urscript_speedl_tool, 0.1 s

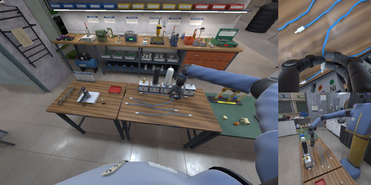R 371 788 645, 0 100 3, -74 -2 67, 0, tips 0 -14 158, 15 6 159, -15 12 161. Base. Camera 858, 0 74 68, 100 0 0

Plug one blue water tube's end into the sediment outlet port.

speedl(in_tool([-0.003, 0.062, 0.012, -0.06, -0.04, -0.66]), a=5)
rq_move(255)
set_thumb([0.000, 0.000, 0.000])
set_index([0.000, 0.000, 0.000])
set_middle([0.000, 0.000, 0.000])
set_base([0.000, 0.000, 0.00])
